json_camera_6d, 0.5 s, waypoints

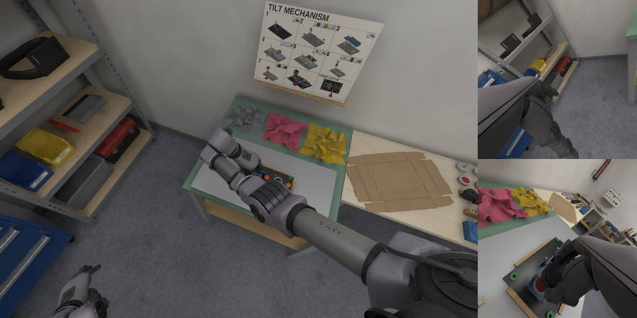R 44 34 902, 0 50 87, 99 14 -8, 47, tips 15 16 124, 23 77 125, 5 78 126, -12 43 55, -28 40 50. L -447 408 664, 0 50 87, 58 71 -41, 96, tips 15 12 123, 26 -105 124, 5 -106 125, -16 -106 122, -40 -102 103. Base. Head -36 60. Camera 1668, 0 -50 -87
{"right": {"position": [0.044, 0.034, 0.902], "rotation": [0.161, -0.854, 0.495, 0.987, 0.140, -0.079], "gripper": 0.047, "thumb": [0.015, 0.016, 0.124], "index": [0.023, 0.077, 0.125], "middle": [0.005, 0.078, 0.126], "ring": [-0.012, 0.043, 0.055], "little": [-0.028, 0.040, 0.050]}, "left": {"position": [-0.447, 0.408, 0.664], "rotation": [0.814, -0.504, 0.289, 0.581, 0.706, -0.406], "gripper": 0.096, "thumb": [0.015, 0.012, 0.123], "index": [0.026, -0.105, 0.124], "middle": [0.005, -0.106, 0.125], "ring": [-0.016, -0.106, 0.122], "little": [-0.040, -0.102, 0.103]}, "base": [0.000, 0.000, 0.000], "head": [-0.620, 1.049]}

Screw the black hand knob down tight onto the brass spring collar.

{"right": {"position": [0.042, 0.034, 0.902], "rotation": [-0.432, -0.780, 0.453, 0.902, -0.372, 0.219], "gripper": 0.056, "thumb": [0.015, 0.009, 0.124], "index": [0.023, 0.084, 0.125], "middle": [0.005, 0.084, 0.125], "ring": [-0.012, 0.043, 0.056], "little": [-0.027, 0.040, 0.051]}, "left": {"position": [-0.448, 0.408, 0.664], "rotation": [0.814, -0.504, 0.289, 0.581, 0.706, -0.406], "gripper": 0.096, "thumb": [0.015, 0.012, 0.123], "index": [0.026, -0.105, 0.124], "middle": [0.005, -0.106, 0.125], "ring": [-0.016, -0.106, 0.122], "little": [-0.040, -0.102, 0.103]}, "base": [0.000, 0.000, 0.000], "head": [-0.618, 1.049]}
